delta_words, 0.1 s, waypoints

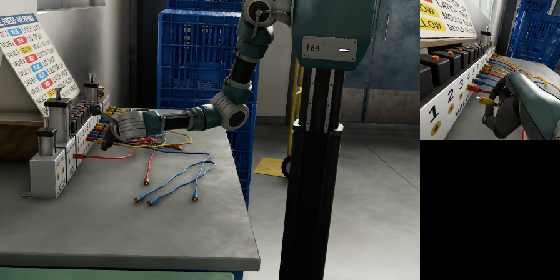R -306 450 1427, -52 79 32, 3 -36 93, 1, tips 17 35 106, 19 57 108, 7 45 63, -10 44 56, -22 42 51. Base. Camera 492, 1 28 96, 100 -5 0

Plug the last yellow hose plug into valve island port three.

R left 10 down 3 near 1 tipaway 0 close 1t504526481i506476480m500500501r500499501l500500500 B500500501
